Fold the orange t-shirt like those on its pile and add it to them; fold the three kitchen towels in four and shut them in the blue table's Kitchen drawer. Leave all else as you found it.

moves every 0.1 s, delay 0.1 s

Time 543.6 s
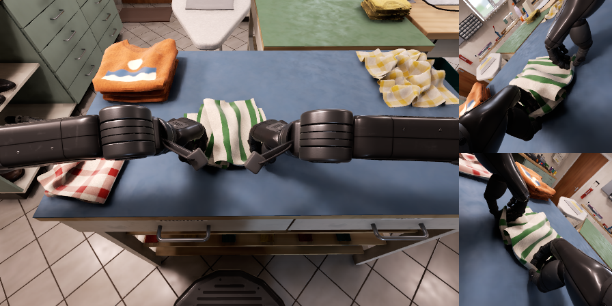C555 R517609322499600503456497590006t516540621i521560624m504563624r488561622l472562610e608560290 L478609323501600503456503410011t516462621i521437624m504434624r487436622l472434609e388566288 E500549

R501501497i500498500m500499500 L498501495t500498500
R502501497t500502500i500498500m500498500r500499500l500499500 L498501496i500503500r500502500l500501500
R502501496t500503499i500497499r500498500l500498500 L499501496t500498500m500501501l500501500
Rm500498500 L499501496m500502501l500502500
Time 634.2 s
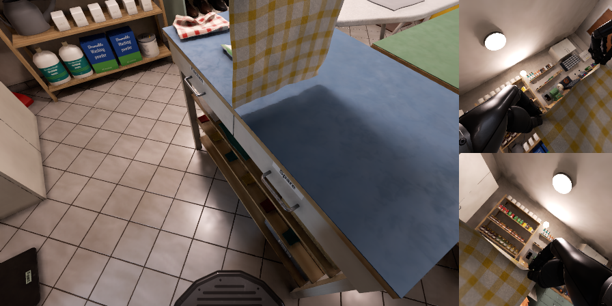C555 R563497395454567559459426553000t515536625i521551626m504551625r488547622l473549610e599526292 L505497360496567574503574433000t514461626i521450625m503450625r488454621l472451609e431495287 E500549

R497508495 L496508495
R498511493499500499500e512506492 L497511492499500500500
R498512491 L498512491
R500511489 L500512490
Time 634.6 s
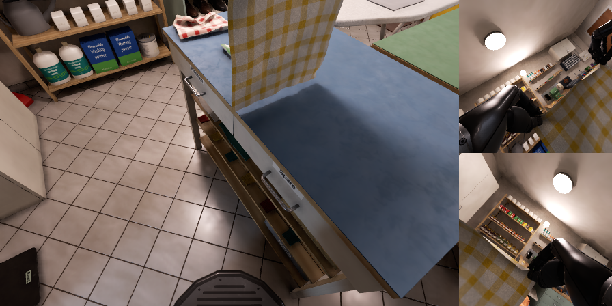C555 R563500394455568558459426554000t515536625i521551626m504551625r488547622l473549610e604528289 L505500359496567574503574433000t514461626i521450625m503450625r488454621l472451609e429496287 E500549

R501513488499500499500 L501512489499500500500
R503513487 L503513487498499500500
R505513486498500499500 L505514485497500500500
R508514483498500499500 L508515483497500500500e507498500
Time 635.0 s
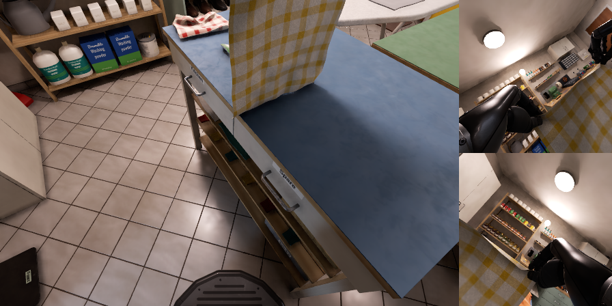C555 R564505389456569558458427554000t515536625i521551626m504551625r488547622l473549610e610532285 L506505355496568573503573432000t514461626i521450625m503450625r488454621l472451609e430496288 E500549

R510515481498500498500 L510515481497500500500e509497499
R511516479498500498500 L511516479498500500500e511498500
R511517479498499498500 L512517479497500500500e512499501
R511518479497499498500 L511518479497500499500
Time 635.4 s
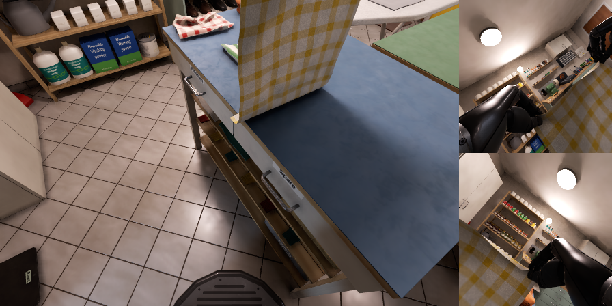C555 R568512382457571556457430556000t515536625i521551626m504551625r488547622l473549610e617536278 L510512348496571570503571429000t514461626i521450625m503450625r488454621l472451609e433495288 E500549

R511519479497500497500 L511519479496500499500
R511520478497500497500 L511522478496500500500
R511521478497500497500 L511522478496500500500
R511522478496500498500 L511522478496500500500
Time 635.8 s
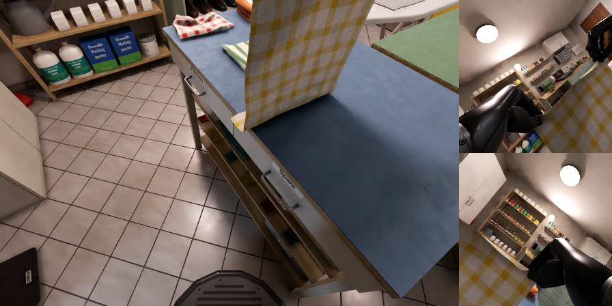C555 R573520374459574553454433559000t515536625i521551626m504551625r488547622l473549610e624540271 L515520340497574567503567426000t514461626i521450625m503450625r488454621l472451609e438496289 E500549

R511522479496500498500 L511522478496500500500t502482494
R511522479497499498500 L511522478496500500500e518501501
R511521480497499497500 L511521479496500500500
R510519480497500497500 L510520480496500500500
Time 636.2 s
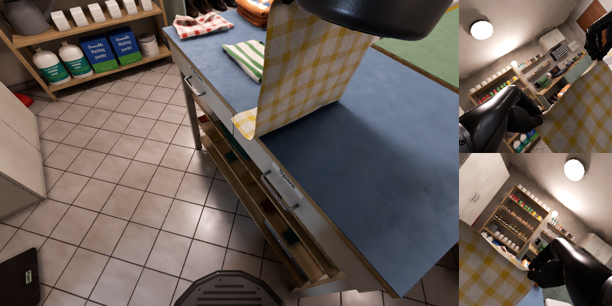C555 R578530367461578550453437561000t515536625i521551626m504551625r488547622l473549610e628544262 L520530332497578563503563423000t514461626i521450626m503449625r488454621l472451609e444497290 E500549

R509518481497500497500 L510519481496500500500e517499498
R509518482497500498500 L509518482495500500500e517493492
R509518482497500498500 L509517482496500500500e517494493
R509517482496500497500 L508517483496500500500e517500498
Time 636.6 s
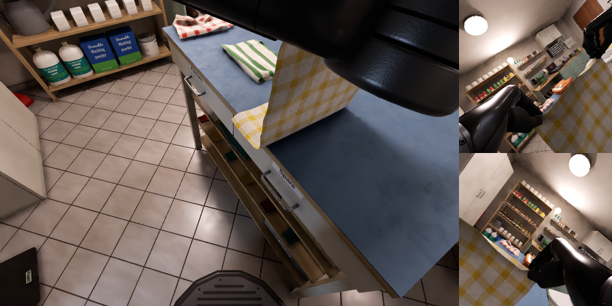C555 R582537359464581547451441564000t515536625i521551626m504551625r488547622l473549610e631546255 L524537325497581558503559419000t514461626i521450626m503450625r488454621l472451609e450496289 E500549

R508516483496500497500 L508518483496500500500e517504501
R508515485497500497500 L508516484496500499500
R507515486497500498500 L507514485496500499500
R505509490 L504509490
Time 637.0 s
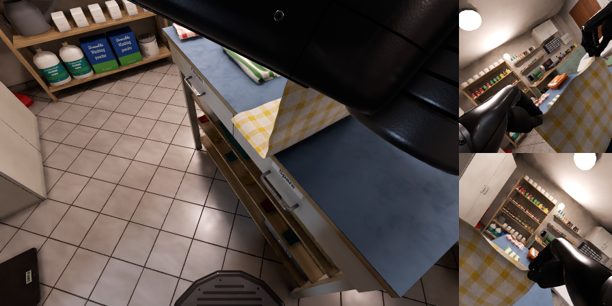C555 R586545353467584543449446567000t515536625i521551626m504551625r488547622l473549610e633548249 L528545319498584554504555416000t514461626i521450626m503450625r488454621l472451609e455498290 E500549

R501503495
L499500499
hold
hold
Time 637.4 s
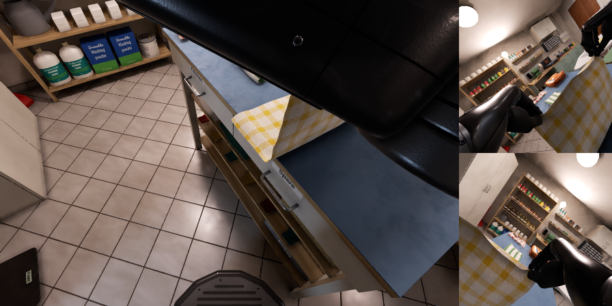C555 R586547352467585542449447567000t515536625i521551626m504551625r488547622l473549610e633548248 L528547317498585553504553415000t514461626i521450626m503450625r488454621l472451609e456498290 E500549

hold
hold
R500498500 L500499499
hold
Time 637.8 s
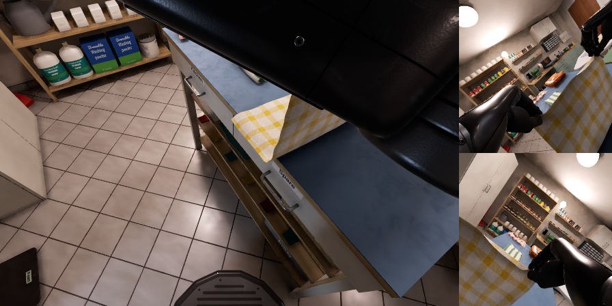C555 R587547352467585542449447567000t515536625i521551626m504551625r488547622l473549610e633548248 L529547317498585553504553415000t514461626i521450626m503450625r488454621l472451609e456498290 E500549

hold
hold
hold
hold
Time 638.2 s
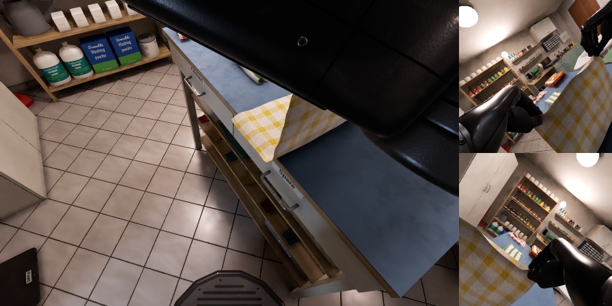C555 R587547352467585542449447567000t515536625i521551626m504551625r488547622l473549610e633548248 L529547317498585553504553415000t514461626i521450626m503450625r488454621l472451609e457498290 E500549

hold
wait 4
R504506490499500499500 L504506490499500500500
R509514482498500498500 L509514482497500500500e519499493
R511519480498500497500 L511519480496500500500e522496489
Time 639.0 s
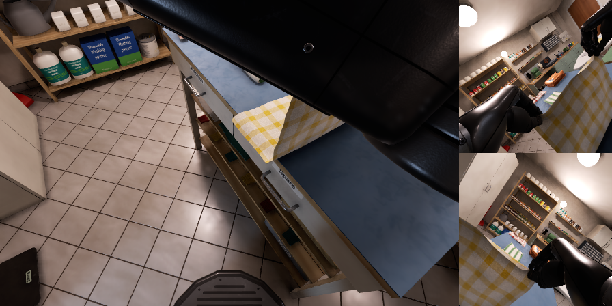C555 R589549348468586541448448568000t515536625i521551626m504551625r488547622l473549610e634549244 L531549314498586551504551414000t514461626i521450626m503450625r488454621l472451609e460498289 E500549

R508518485498500497500 L508517485497500500500e517497491
R504515491497500498500 L504515491497500500500e512502498
R500514496497499498500 L500515496496500500500e507506503
R496512504496500497500 L496512504495500500500e500508507
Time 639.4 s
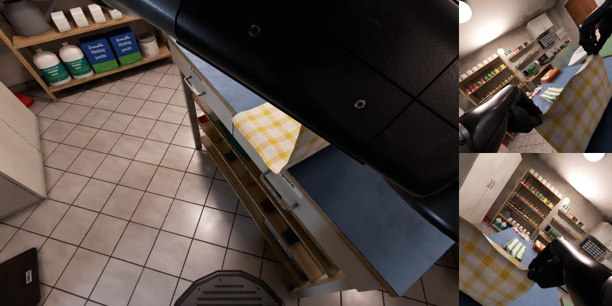C555 R591556345471588538446452569000t515536625i521551626m504551625r488547622l473549610e635550240 L533556310497588548504548412000t514461625i521450626m503450625r488454621l472451609e464498288 E500549

R492510511496500497500 L492510511495500500500e492512513
R487507520496500497500 L487508520495500499500e483514517
R484506526496500496500 L483508526495500499500e477512516
R481507529496500496500 L481508529495500500500e475514516
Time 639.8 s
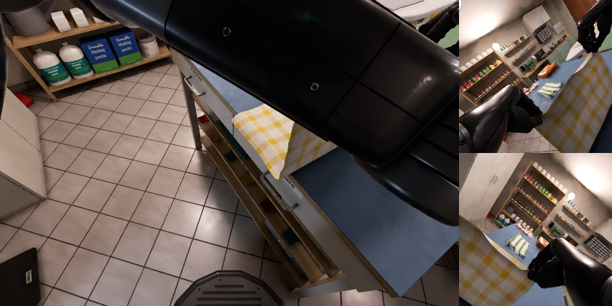C555 R587560351474591533444458572000t515536625i521551626m504551625r488547622l473549610e633549248 L529560316498591542504542409000t514461625i521450626m503450625r488454621l472451609e458503293 E500549

R481508529496500496500e490494533 L481508529495500500500e475517517
R483511526496500497500 L483511526495500500500e477521518
R485513524496500496500 L485514523494500499500e480520515
R486517521496501496500 L486518521494500500500
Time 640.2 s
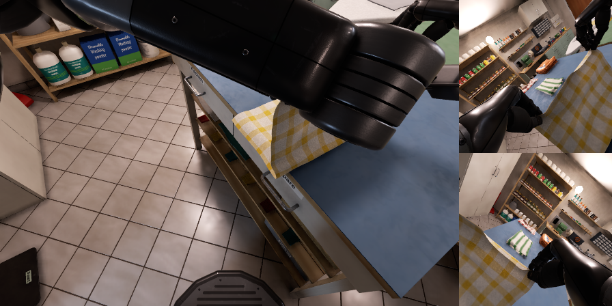C555 R581565361478594527442466574000t515536625i521551626m504551625r488547622l473549610e629547260 L523565326498594534504535406000t514461625i521450626m503450625r488454621l472451609e449510299 E500549

R486519521496501496500 L486518521495500500500
R486521520496500496500 L486520521495500500500e483522512
R486522520496500496500 L486522520494500499500
R487522519496500496500 L486524519494500499500
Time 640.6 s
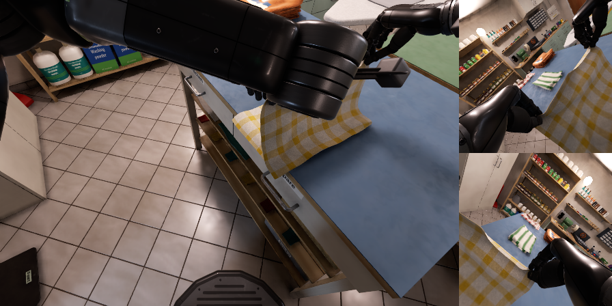C555 R576573369483596521441473576000t515536625i521551626m504551625r488547622l473549610e624548270 L518573335498596527504527404000t514461625i521450626m503450625r488454621l472451609e442518304 E500549

R487522518496500496500 L487523518495500499500
R488522517496500496500 L488522517495500500500
R489521516496500496500 L489521516494500500500
R490521515495500496500t501518494 L490521515493500500500
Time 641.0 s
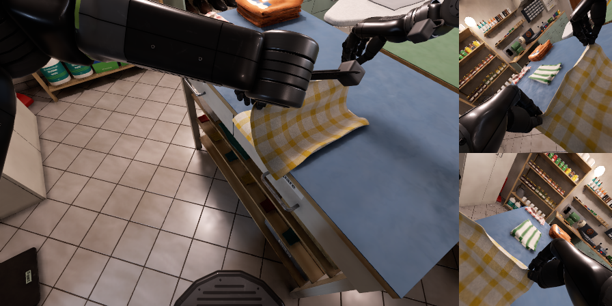C555 R572582376488598515440481577000t515537625i521551626m504550625r488547622l473549610e619549279 L514582342499598519504520402000t514461625i521450626m503450625r488454621l472451609e437525306 E500549

R490521515495500495500 L490522515493500499500
R489522514495501495500 L490522514493500499500e493512503
R490521512496501496500e483501518 L491521513494500499500e495512504
R494513507497500497500 L494513507496500500500
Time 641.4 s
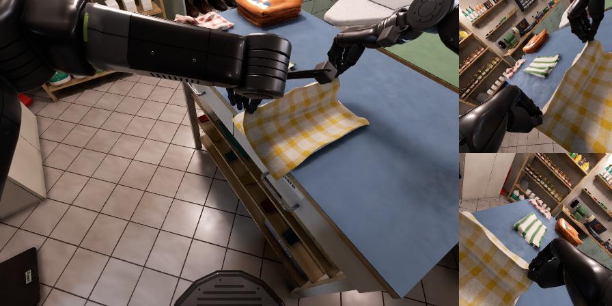C555 R569592382494599508439490579000t515537625i521551626m504550625r488547622l473549610e612550286 L511591347499600510505510401000t514461625i521450626m503450625r488454621l472451609e434530307 E500549

hold
hold
hold
R499499499 L499499499
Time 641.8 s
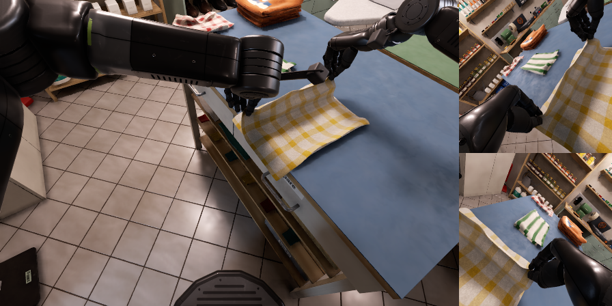C555 R568593382495600507439491579000t515537625i521551626m504550625r488547622l473549610e611550288 L511593348499600508505509400000t514461625i521450626m503450625r488454621l472451609e434531308 E500549

hold
hold
R498499500 L498499500
hold
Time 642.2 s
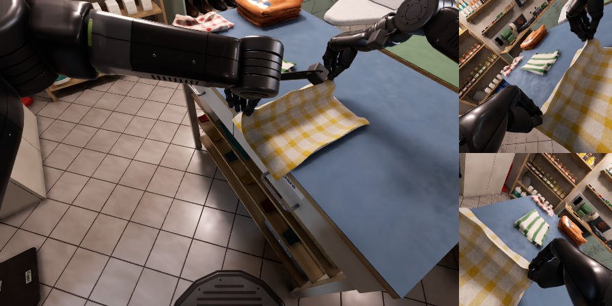C555 R568593383495600507439491579000t515537625i521551626m504550625r488547622l473549610e611550288 L510593348499600509505509400000t514461625i521450626m503450625r488454621l472451609e434531308 E500549

hold
R499499499
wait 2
R497504503499500499500 L497505503498500500500
R494509507498500498500 L494510507497500500500
R492513509497500497500 L492514510496500499500
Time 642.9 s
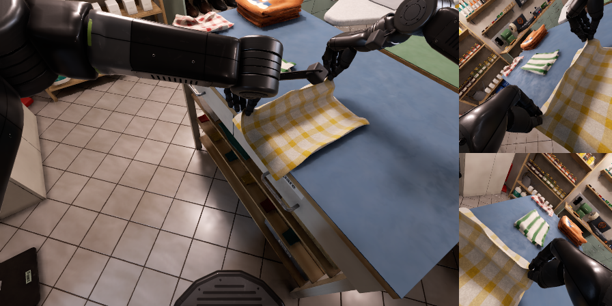C555 R568594384495600506439492579000t515537625i521551626m504550625r488547622l473549610e608551290 L510594349499600507505507400000t514461625i521450626m503450625r488454621l472451609e433533308 E500549

R493513509497500497500 L493513509496500499500
R494512508497500497500 L494512508496500499500
R495512507497500497500 L495512506496500500500
R495513506497500497500 L495513506496500500500
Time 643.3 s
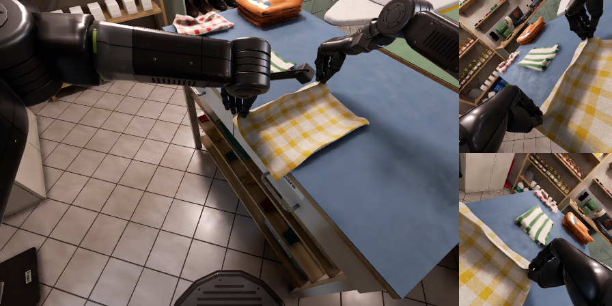C555 R565600387499600501439498579000t515537625i521551626m504550625r488547622l473549610e603552295 L508600352500600502505502400000t514461625i521450626m503450625r488454621l472451609e432537308 E500549

R496514505497500497500 L495514505496500500500
R496512504497500497500 L496513505496500500500
R496508504497500498500 L496509504497500499500t502483494
R496504503t501513496i500494498m500500499r500503500l499502500 L497505503t502488496i499506498m501501499r500497500l500498500
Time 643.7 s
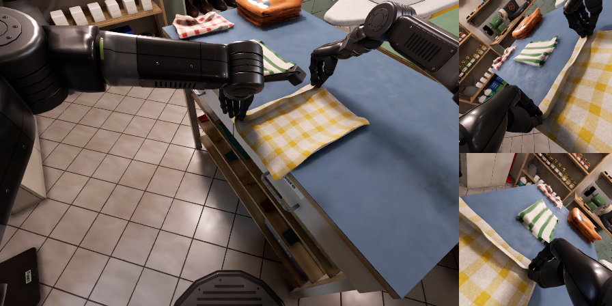C555 R564605389502600497439504579000t515537625i521551626m504550625r488547622l473549610e597554298 L507605355500600496505496400000t514461625i521450626m503450625r488454621l472451609e432540309 E500549

R496501503t500508498i500499499m500502500r500505500l499505500 L497502503t501493498i500500499m501499500r500495501l500496500e501499500
R497499502t500498499i500506499m500509501r500511500l498512500 L498500503t501503499i500492500m500492500r500491501l499489501e502498500
R497498502t500502499i500505500m500504501r500506500l501505499 L500498503t501498499i500494501m500498500r500494501l500495500
R497498502t500495499i500508499m500507500r500507500l500507500 L499498503t502504499i500491499m500494500r500492500l500495500
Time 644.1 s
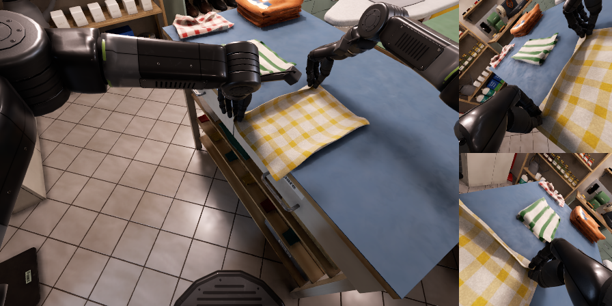C555 R563607391503600496439505579001t515538624i521554625m504555625r488554622l471557610e595554300 L506607356500600495505495400000t514461625i521447626m504445625r488448622l472444610e432540309 E500549

R496498502t500498500i500503500m500502500r500503500l501503500 L499498503500500500500t501502499i500497499m500499500r500496500l501498499
R496498502t500492500i500506500m500507500r500508500l500507500 L499499503t500507500i500495499m500493500r500492500l500494500
R496498501t500497500i500502500m500503500r500504500l500504500 L499499503t500503500i500499500m500498500r500497500l500496500
R497498501t500492500i500507500m500507500r500508500l500508500 L499498502t500507500i500494500m500493500r500493500l500492500
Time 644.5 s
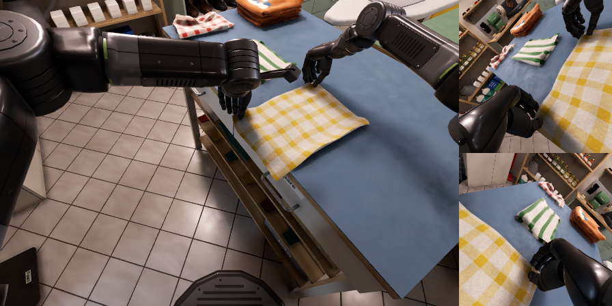C555 R562606392503600496439505579013t515533624i521561626m504561625r488561622l472563609e593554301 L506606358500600495505495400010t515465624i521440625m504441625r488440622l472439609e433541309 E500549

R497498501t500498500i500502500m500502500r500502500l500503500 L499498502t500503500i500498500m500498500r500497500l500496500
R497498502t500493500i500506500m500507500r500506500l500507500 L499498503t500508500i500493500m500493500r500493500l500492500
R496498502t500498500i500502500m500502500r500502500l500502500 L499498503t500503500i500498500m500498500r500498500l500498500
R497498502t500492500i500507500m500507500r500507500l500507500 L499498503t500507500i500493500m500493500r500493500l500493500
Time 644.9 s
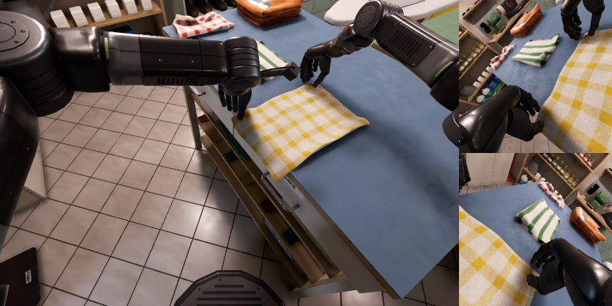C555 R562606393503600496439505579024t515528624i521566625m504567625r488567622l472569609e591554302 L506606359500600495505495400022t515472624i521435625m504435625r488434622l472432609e433541309 E500549

R496498501t500498500i500502500m500502500r500502500l500502500 L499498502t500502500i500498500m500498500r500498500l500498500
R497497501t500493500i500507500m500507500r500507500l500507500 L499498502t500507500i500493500m500493500r500493500l500493500
R497497501t500498500i500502500m500502500r500502500l500502500 L499498502t500503500i500498500m500498500r500498500l500498500
R497497501t500493500i500507500m500507500r500507500l500507500 L499497502t500507500i500493500m500493500r500493500l500493500
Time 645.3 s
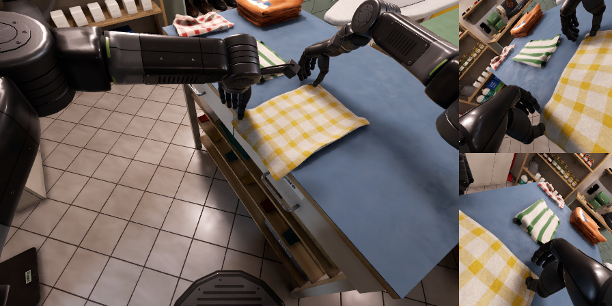C555 R561606394503600496439505579035t515522624i521572625m504572625r488573622l472575609e589554302 L506606360500600495505495400033t515477624i521429625m504429625r488429622l472426610e433541309 E500549

R497497501t500492500i500507500m500507500r500507500l500507500 L499497502t500509500i500491500m500491500r500491500l501492500
hold
hold
hold
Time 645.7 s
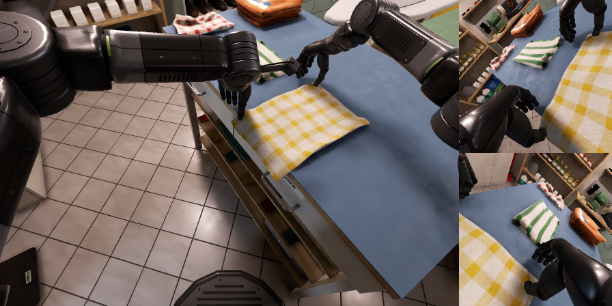C555 R560605395503600496439505579050t515514624i521579625m504580625r487580622l472582609e588554303 L506605361500600495505495400050t515486624i521420625m504420625r488420622l473418610e434541309 E500549

L499499499
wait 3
R499498498
R499498497
hold
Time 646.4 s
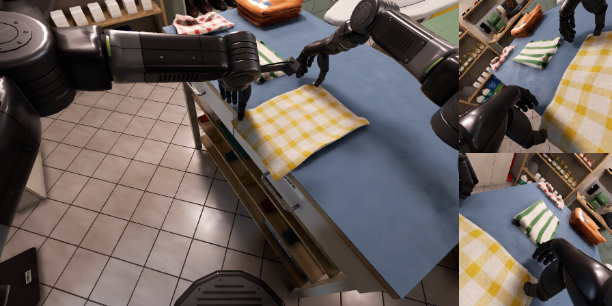C555 R560605395503600496439505579051t515514624i521580625m504580625r487580622l472582609e589554303 L506605361500600495505495400052t515486624i521420625m504420625r488419622l473418610e434541309 E500549

hold
R499498499
hold
R499492499t500499500i500501500m500501500r500501500l500501500 L499492498t500501500m500499500l500499500
R499481498 L500481498
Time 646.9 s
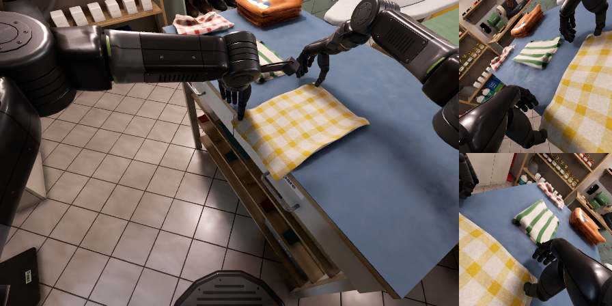C555 R560605395503600496439505579051t515514624i521580625m504580625r487580622l472582609e589554303 L506605361500600495505495400052t515487624i521420625m504420625r488419622l473418610e434541309 E500549

R499471498i500502500m500502500r500502500l500502500 L500471499i500499500m500499500r500499500l500498500
R499468498t500499500m500501500e497483501 L499469499t500501500
R499472498t500498500m500501500 L498472499t500502500i500498500m500499500r500498500
R499476499m500501500 L499477499e502488498
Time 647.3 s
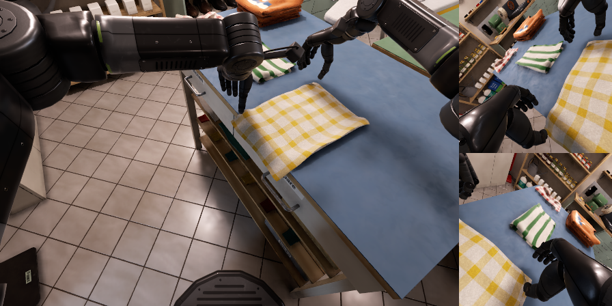C555 R560595395503600496439505579054t515513624i521582625m504582625r487582622l472585609e589548303 L506595361500600495505495400054t515488624i521419625m504419625r488418622l473416610e433536308 E500549

R498481498502501501500i500501500r500501500 L498482499502501500500m500499500l500499500e498488497
R498484496505503503500 L498485498506504499500
R497487492508504504500m500501500l500501500 L495487496510506498500m500499500
R495488489510504505500 L493488494511507498500
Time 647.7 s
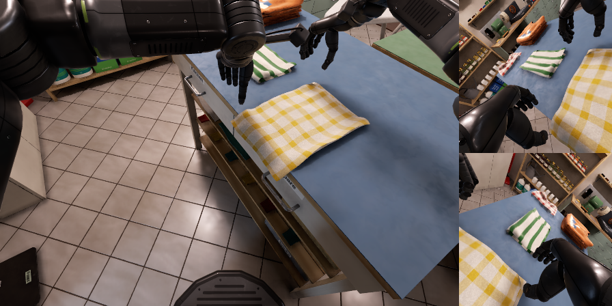C555 R560589394500600500441501580056t515511624i521582625m504582625r487583622l472585609e594546299 L506589361501600500502500400056t515489624i521418625m504418625r488417622l473415610e430531307 E500549

R492489486510504506500t500499500i500501500r500501500 L489489493511507498500t500501500i500499500m500499500r500499500
R490490483510504506500 L487490493511507498500
R487490480510505506500m500501500 L484491493511507498500i500499500m500499500l500499500
R485491477510505506500 L483491492511506498500
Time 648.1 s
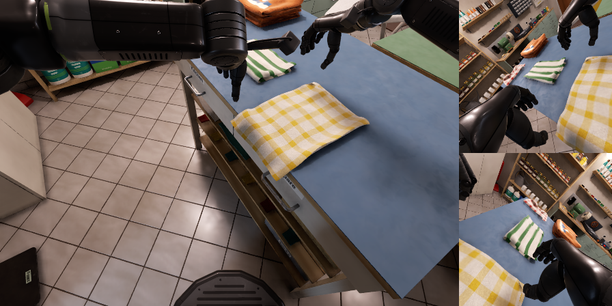C555 R557585390494599514446485583057t515510624i522583625m504583625r487584622l472586609e606546291 L502585360504599515492515401058t515490624i521417625m504417625r488416622l473414610e420530305 E500549

R483492473509504506500t500499500r500501500l501501500e522495480 L480492490511506498500t500501500i500499500r500499500
R481492471509504505500 L478493489511507498500
R478493468509504505500i499501500 L475494488511507498500m500499500
R476494466509504506500 L473494488511507498500e466503483
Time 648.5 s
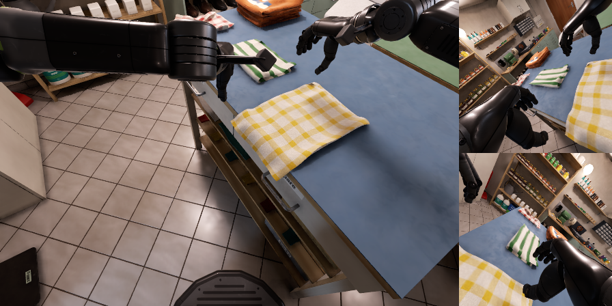C555 R550582380488595527452470583059t515510624i521583625m504584625r487584622l473587609e615544283 L494582357509595529484530406059t515490624i521416625m504416625r488416622l473413610e407532300 E500549

R475495463509504506500t500499500i500501500m500501500 L472495487511507498500t500501500i500499500r500499500l500499500e464506480
R474496461509504506500 L470495487511507498500e462508477
R472496459510504506500i500501500r500501500l500501500 L468496486511506498500
R470498458509504506500 L467498486511506498500
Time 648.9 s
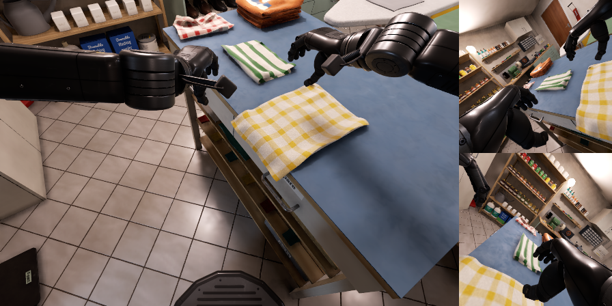C555 R540580367482590540460456580060t515509624i521584625m504585625r487585622l473587609e620549277 L484580353514590542477544413060t515491624i521415625m504416625r488415622l473412609e393535292 E500549

R469496457510504506500t500499500i500501500m500501500 L466498486511507498500t500501500m500499500
R468499454510504505500 L464499485510507498500
R474499462508504505500 L470499487508505499500
R485498479504502503500 L483499492505503500500
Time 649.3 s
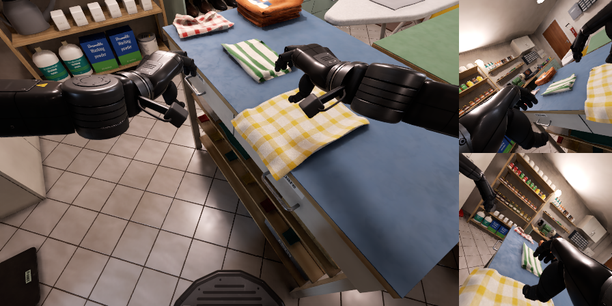C555 R529579350479582553468443576062t515508624i521585625m504585625r487585622l473588609e621556277 L471579348521582553471557423061t515492624i521415625m504415625r488415622l473412610e378542278 E500549

R496499494
L501500500500500500500
hold
hold
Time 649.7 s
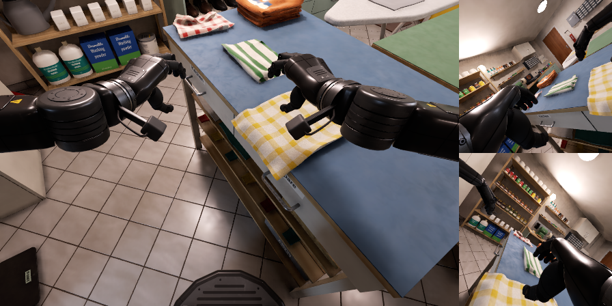C555 R526579347478581554470441575062t515508624i521585625m504585625r487585622l473588609e620557278 L469579347522581555470559425062t515492624i521415625m504415625r488415622l473412610e376543276 E500549

hold
hold
hold
R501499500 L501498500
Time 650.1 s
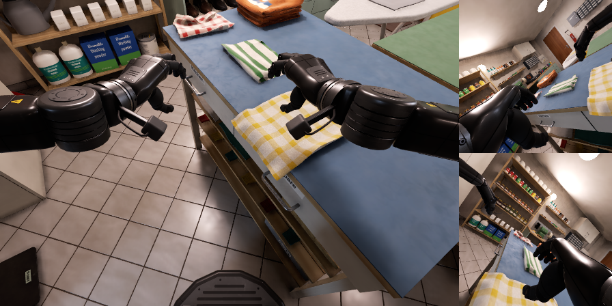C555 R526579347478581554470441575062t515508624i521585625m504585625r487585622l473588609e620557278 L469579347522581555470559425062t515492624i521415625m504415625r488415622l473412610e376543276 E500549

hold
hold
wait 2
B501503495
B501509487
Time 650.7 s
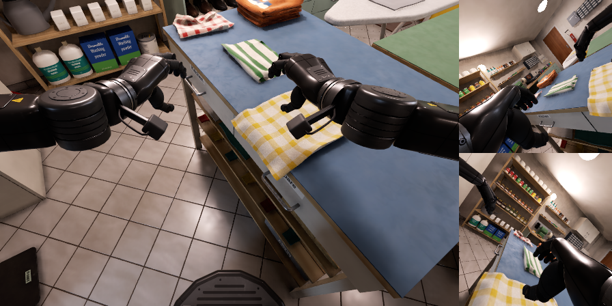C555 R527579347478581554470441575062t515508624i521585625m504585625r487585622l473588609e620557277 L469579347522581555470559425062t515492624i521415625m504415625r488415622l473412610e377543277 E500549

B502517476
B504524466
B506531457
B507537448
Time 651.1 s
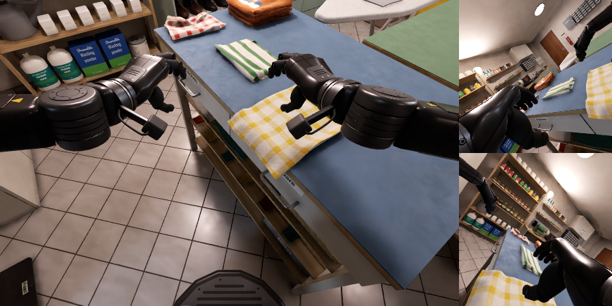C555 R526579347478581554470441575062t515508624i521585625m504585625r487585622l473588609e619557276 L468579347521581555470559425062t515492624i521415625m504415625r488415622l473412610e375543279 E500549

B508543440
B509547434
B510551428
B511554423
